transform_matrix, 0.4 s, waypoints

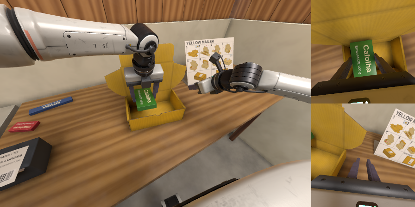R 519 -368 128, 78 -7 -62, 6 -98 18, 28. L 522 -101 121, 31 -2 -95, -6 -100 0, 84. Base. Head -19 43. Camera 148 -27 430, 69 -24 -68, -33 -94 0
right matrix: 0.618 0.055 0.784 0.519 0.177 -0.982 -0.070 -0.368 0.766 0.182 -0.616 0.128; gripper: 0.028
left matrix: 0.950 -0.064 0.307 0.522 -0.062 -0.998 -0.015 -0.101 0.307 -0.005 -0.952 0.121; gripper: 0.084
base: 0.000 0.000 0.000
head: -0.335 0.747

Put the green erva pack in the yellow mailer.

left matrix: 0.949 -0.064 0.310 0.521 -0.062 -0.998 -0.016 -0.100 0.310 -0.004 -0.951 0.087; gripper: 0.081
